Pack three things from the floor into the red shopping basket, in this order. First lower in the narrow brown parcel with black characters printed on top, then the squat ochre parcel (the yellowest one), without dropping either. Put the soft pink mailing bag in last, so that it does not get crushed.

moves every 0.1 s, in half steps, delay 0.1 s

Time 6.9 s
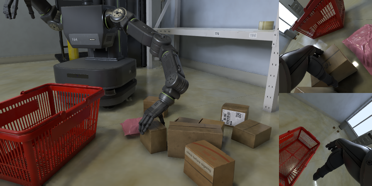C518 R389495479500600500467500406081t513490603i518589604m503590605r489590602l476588586e347447559 L512604452498600499593502537081t513510603i518411604m503410605r489410602l476412586e526530525

Lt500484501i500512501m500512500r500512500l500508504
Lt500499500i500505501m500512500r500512500
Lt500504500i500496500m500512500r500512500l500500501
Lt500492500i500502500m500499500r500501500l500497499
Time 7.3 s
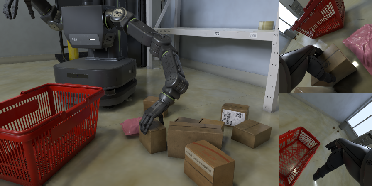C518 R389495479500600500467500406081t513490603i518589604m503590605r489590602l476588586e347447559 L512604452498600499593502537068t513501604i518419605m503421605r489421602l476418589e526530525

Lt500478500i500509500m500498500r501500500l500499499
Lt500468499i500515501m500499500l500501501
Li500510501m500505500r500502500l500499500
Lt500475499m500506500r500504500l500506503
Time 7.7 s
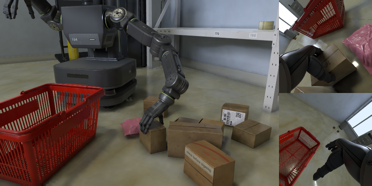C518 R389495479500600500467500406081t513490603i518589604m503590605r489590602l476588586e347447559 L512604452498600499593502537066t513499604i518420605m503420605r490420602l476417588e526530525

Ll500499500
Ll501502501
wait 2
L497480500
L494460497
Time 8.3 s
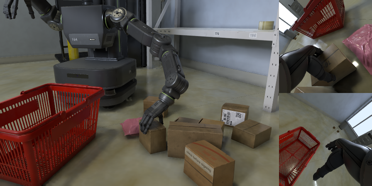C518 R389495479500600500467500406081t513490603i518589604m503590605r489590602l476588586e347447559 L512604452498600499593502537066t513499605i518420605m503421605r489421602l477417588e526530525

L484428494500498500500
L475404491500496500500
L463382488501492499500
L451372489501488499500e535436509
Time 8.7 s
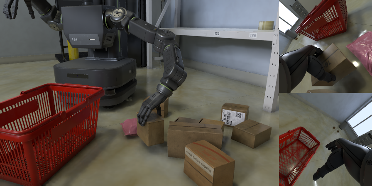C518 R389495479500600500467500406081t513490603i518589604m503590605r489590602l476588586e347447559 L509595451499600499592501538065t514498605i518420605m503420605r490421602l477417588e531526526

L438368488503484500500t499476498m501505500l500501501
L430370488503480500500
L423374487503478500500
L416376486503478500500
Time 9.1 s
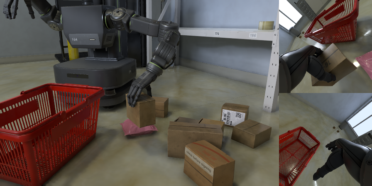C518 R389495479500600500467500406081t513490603i518589604m503590605r489590602l476588586e347447559 L499572448500600501588499547065t514498604i518420605m504420605r490421602l477417588e536516528

L410380487503476500500
L403386491504476501500
L396394493504474501500
L386404495504474501500
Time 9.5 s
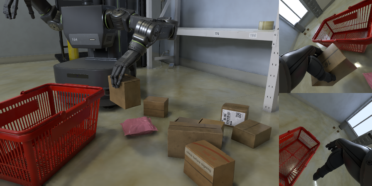C518 R389495479500600500467500406081t513490603i518589604m503590605r489590602l476588586e347447559 L484553447500600503581498558065t514498604i518420605m504421605r490421602l477417588e534512525

L379416497504474501500
L371428500504474501500e445492445
L364442502503474503500
L360456504501474501500t498476498i500510501
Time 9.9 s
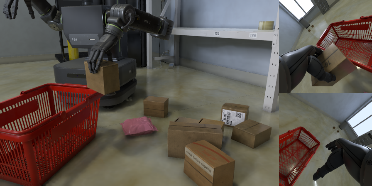C518 R389495479500600500467500406081t513490603i518589604m503590605r489590602l476588586e347447559 L464540446500600506572496570065t514498604i518420605m504420605r490421602l477417588e527511517

L357474504501474501500e422492443
L356492502500474503500e416494447
L360516498500474503500e412498451
L368540495497474503500
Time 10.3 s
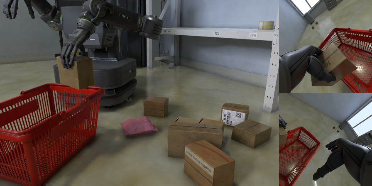C518 R389495479500600500467500406081t513490603i518589604m503590605r489590602l476588586e347447559 L444536447498600508562495578065t513498604i518420605m504421605r490421602l477417588e515509508

L388560491496476502500
L410570489494480500500
L437568489494484500500
L458558490
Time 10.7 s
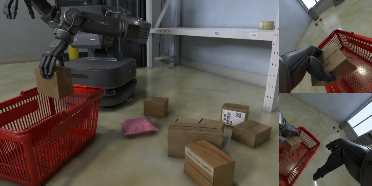C518 R389495479500600500467500406081t513490603i518589604m503590605r489590602l476588586e347447559 L423546445497600506549497587065t513499604i518420605m504421605r490421602l477417588e501512502

L478538494497494500500
hold
L497506500
hold
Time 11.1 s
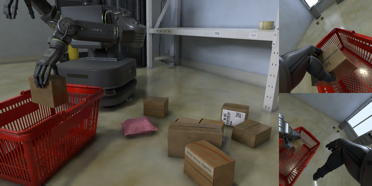C518 R389495479500600500467500406081t513490603i518589604m503590605r489590602l476588586e347447559 L419552444496600504546498589065t513499604i518420605m504421605r490421602l477417588e496516501

hold
hold
L497516495497498495500
L492536488492496488500
L487566478488492481500
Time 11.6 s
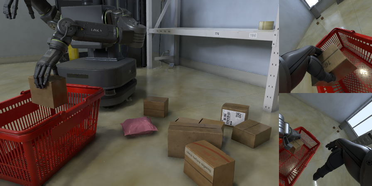C518 R389495479500600500467500406081t513490603i518589604m503590605r489590602l476588586e347447559 L418553443497600504546498589065t513499604i518420605m504421605r490421602l477417588e495516501

L484588473483490474500
L483606468481488470500
L481618467481490470500
L484622473483492474500e421542507
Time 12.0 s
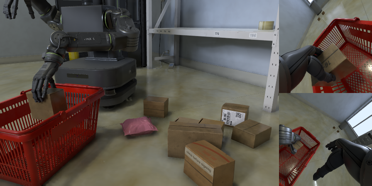C518 R389495479500600500467500406081t513490603i518589604m503590605r489590602l476588586e347447559 L417566439510599497541499591065t513499604i518421605m504421605r490421602l477417588e487521500

L488622481488494481500e431542514
L492612488491496489500
L494600495494498495500
L497580497
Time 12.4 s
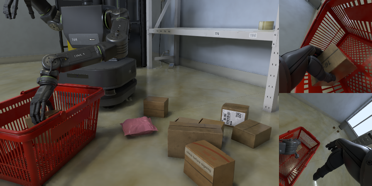C518 R389495479500600500467500406081t513490603i518589604m503590605r489590602l476588586e347447559 L415586435522597490537501593065t513499604i518421605m504421605r490421602l477417588e475527502

L500564500497500497500
L500548500
L500536500
L499520501
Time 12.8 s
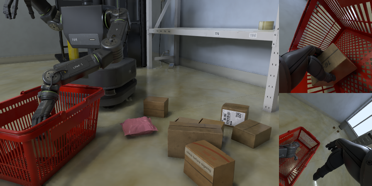C518 R389495479500600500467500406081t513490603i518589604m503590605r489590602l476588586e347447559 L415598434524597489537501593065t513499604i518421605m504421605r490421602l477417588e470533505

hold
hold
hold
Lt499488500i500505501m500503500r500502500l501501500
Lt501500500i500501500m500501500r500501500l500501500
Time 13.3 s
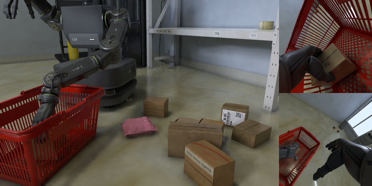C518 R389495479500600500467500406081t513490603i518589604m503590605r489590602l476588586e347447559 L414600434524597489537502593065t512498604i518421605m504420605r490420602l476417588e468534505

L500502503t500501500i500499500m500499500r500499500l500499500
L500496503t500501500i500498500m500498500r500498500l500498499
L503474505t500501500i500497500m500497500r500497500
R501498501 L506448508500498500500t500502500i500497500m500497500r500497500l500496498
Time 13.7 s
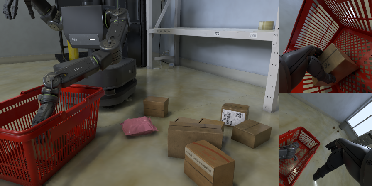C518 R389495479500600500467500406081t513490603i518589604m503590605r489590602l476588586e347447559 L414601434524597489537502593070t512501604i517418605m504419605r490419602l477417588e468534505

L515414516499494501500t500509499i500493499m500492500r500492500l500495497e554468481
L525392525496490502500t500510499r500492500l500496498e567460479
L542376535495484503500r500495500e583454483
L558374541495478503500t500503500r500498500e587452489
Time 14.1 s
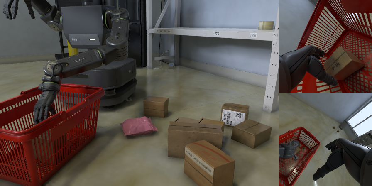C518 R389495479500600500467500406081t513490603i518589604m503590605r489590602l476588586e348447559 L417587437523597488533504594081t512510603i518411604m504411606r489411602l477413586e476530503

L575380545495472503500e592436491
L590390546495468503500e590420492
L607410545496464502500e596394497
L623428543497462503500e592380505
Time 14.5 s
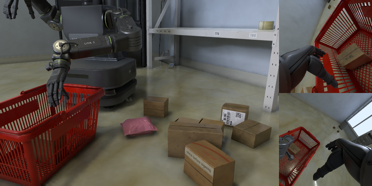C518 R389495479500600500467500406081t513490603i518589604m503590605r489590602l476588586e348447559 L429568444523597487519509598081t512511603i518411604m504411605r489410602l477412585e492520501

L637452536499460504500e596388519
L646470532502460504500e595412532
L650488527502460504500e592446542
L650500524503460505500e594472551
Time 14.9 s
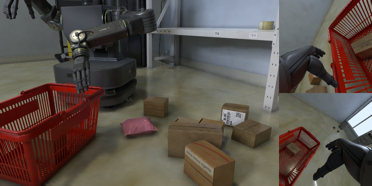C518 R389495479500600500467500406081t513490603i518589604m503590605r489590602l476588586e348447559 L451560449522597490497511599081t512511603i518411604m504411605r489410602l477412585e508502503

L651512520502462507500e588494557
L651518517502462507500e584504562
L651524517500464506500e580508566
L650528516500464506500e572510567
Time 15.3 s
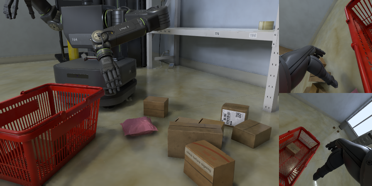C518 R389495479500600500467500406081t513490603i518589604m503590605r489590602l476588586e348447559 L476562453520598495475509596081t512511603i518411604m504411605r489410602l477412585e523499513

L648532514500464506500e565508566
L647534513499464507500
L647536513499466507500
L647538513497466506500
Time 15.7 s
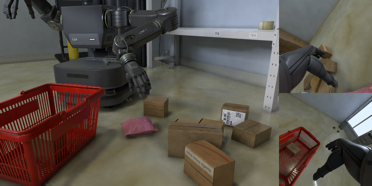C518 R389495479500600500467500406081t513490603i518589604m503590605r489590602l476588586e347447559 L500568455516599499456508589081t512511603i518411604m504411605r489410602l477412585e535501524

L645538512497466506500
L645540512497466506500
L645540512497466506500
L644542513497466506500
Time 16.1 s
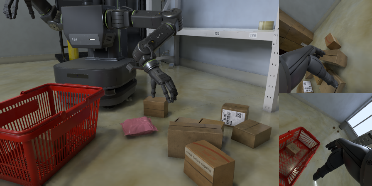C518 R389495479500600500467500406081t513490603i518589604m503590605r489590602l476588586e347447559 L524575456512599501439506579081t512511603i518411604m504411605r489410602l477412585e541502533

L644544513497468506500
L642546512495468506500
L639550512495468506500
L632554511495470503500
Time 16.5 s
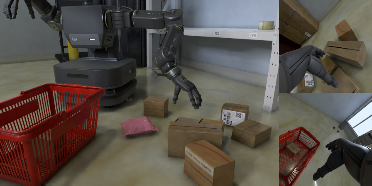C518 R389495479500600500467500406081t513490603i518589604m503590605r489590602l476588586e347447559 L545582458508600502427505568081t512511603i518411604m504411605r489410602l477412585e544503537

L615558509496476502500
L595558507496482502500
L567554506497488500500e478520464
L544544505
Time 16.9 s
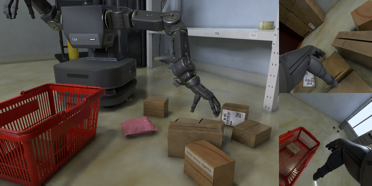C518 R389495479500600500467500406081t513490603i518589604m503590605r489590602l476588586e347447559 L566593460505600501417504556081t512511603i518411604m504411605r489410602l477412585e542505535

L521526500
hold
L503502500
L500500500500500500500
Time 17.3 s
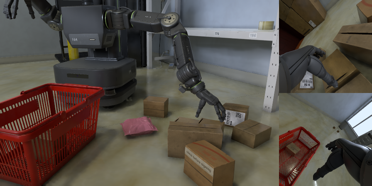C518 R389495479500600500467500406081t513490603i518589604m503590605r489590602l476588586e347447559 L570598460505600500416504554081t512511603i518411604m504411605r489410602l477412585e540507531

L500498500
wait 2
Li500499500
Lt501505498i500493497m500496498r500499500
Lt500512494i500485492m500489494r500493496l499497498
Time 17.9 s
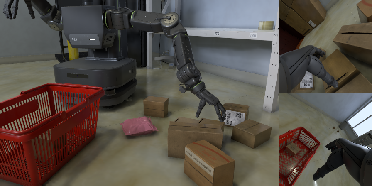C518 R389495479500600500467500406081t513490603i518589604m503590605r489590602l476588586e347447559 L570598460505600500416504554081t512511603i518411604m504411605r489410602l477412585e540508531

Lt500518489i500482488m500484490r500489493l499490493
Lt498515489i500485488m500484488r500482487l499488490
Lt500509492i500490491m500489491r500486490l498487487
Lm500493494r500490492l499491491
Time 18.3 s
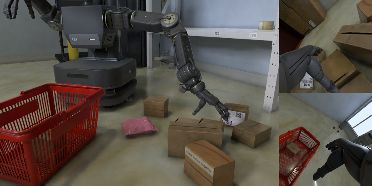C518 R389495479500600500467500406081t513490603i518589604m503590605r489590602l476588586e347447559 L570598460505600500416504554081t512527593i517393594m504394595r489396593l476403579e540508531

Lt501502497
Ll499497496
L499506501499498501500t500496504i500505504m500505504r500504504l501502502
L497522503496494502500m500505504
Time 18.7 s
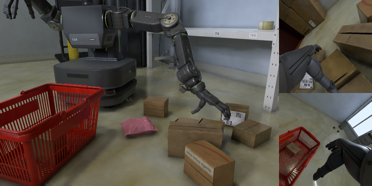C518 R389495479500600500467500406081t513490603i518589604m503590605r489590602l476588586e347447559 L570598460505600500416504554081t513530590i518390590m504389591r489389588l475396572e540508531

L495536503495492503500i500505504m500505504
L495546503t500499500i500502501m500499500r500503502
L497544503t500495503i500504502m500501500
L499540501t500499500i500501500m500501501
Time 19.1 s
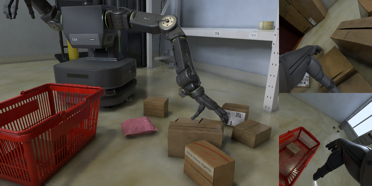C518 R389495479500600500467500406081t513490603i518589604m503590605r489590602l476588586e347447559 L570604460503600498414504551081t512527594i517396594m504394594r489394592l476400576e538510529

L499528501t500498501i500503502m500503501
Lt500502498i500498499m500501501
Lt500498501i500501500
L500500500t500492505i500504502m500502501r500505504l500503503
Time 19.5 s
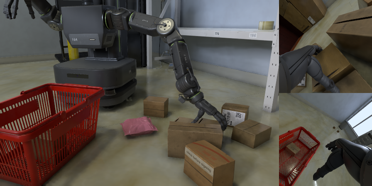C518 R389495479500600500467500406081t513490603i518589604m503590605r489590602l476588586e347447559 L570609460503600498414504551081t513525594i517397595m504396595r489395592l476400576e535514527

Lt501485508i500508504m500504501r500500501l500499499
Lr500504503l500502502
Lt500507496i500496498m500501502r500503502l500503502
Lm500505505r500509505l500509507
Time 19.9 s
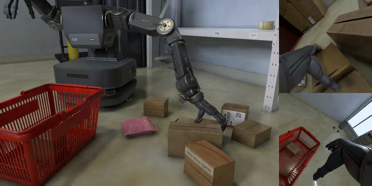C518 R389495479500600500467500406081t513490603i518589604m503590605r489590602l476588586e347447559 L570609460503600498414504551081t513517599i517399596m504399596r489398595l476401577e535514526

Lm500509507r500513507l500511508
Lm500511507r500501500l500510507
Lm500512505r500497498l500504503
Lt500497501i500502501m500500499r500501500l500496497
